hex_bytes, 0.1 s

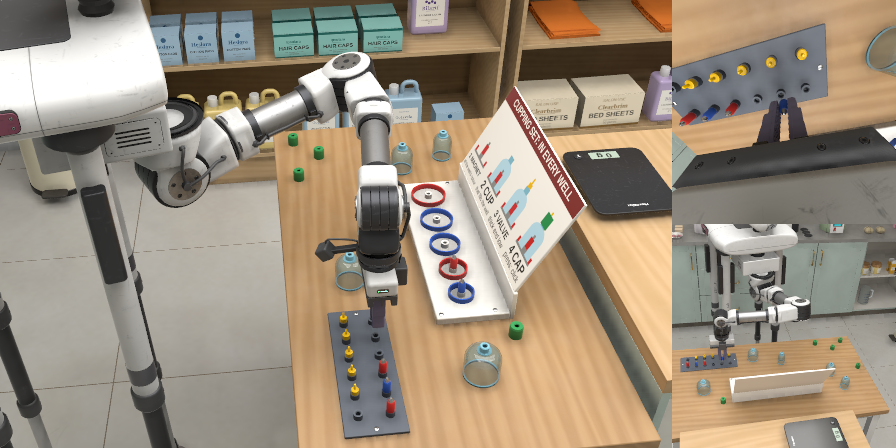R 53 934 957, 0 100 0, -9 0 100, 12. Base. Camera 991, -1 61 79, 100 2 0

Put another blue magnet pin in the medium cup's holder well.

77A8B2787800800800FFF800800800
